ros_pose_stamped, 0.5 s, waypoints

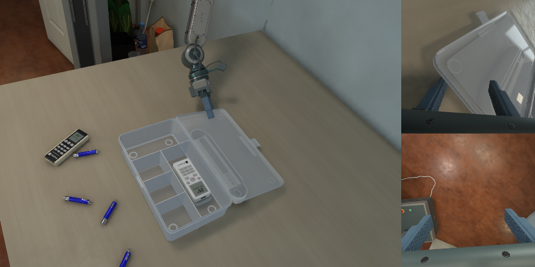R 526 -709 1174, 0 0 -100, 0 -100 0, 110. L 311 680 795, 56 56 -61, 75 -3 66, 63. Camera 1099 731 1566, -67 -6 -74, -25 96 14
right_pose: {position: {x: 0.5264, y: -0.7090, z: 1.1742}, orientation: {x: -1.000, y: 0.000, z: 0.001, w: 0.000}}
right_gripper: {position: 0.1100}
left_pose: {position: {x: 0.3107, y: 0.6798, z: 0.7947}, orientation: {x: 0.568, y: 0.696, z: 0.437, w: 0.045}}
left_gripper: {position: 0.0634}

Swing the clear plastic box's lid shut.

right_pose: {position: {x: 0.5263, y: -0.7089, z: 1.1742}, orientation: {x: -1.000, y: 0.000, z: 0.000, w: 0.000}}
left_pose: {position: {x: 0.3254, y: 0.6678, z: 0.8784}, orientation: {x: 0.665, y: 0.617, z: 0.421, w: -0.014}}
left_gripper: {position: 0.0662}
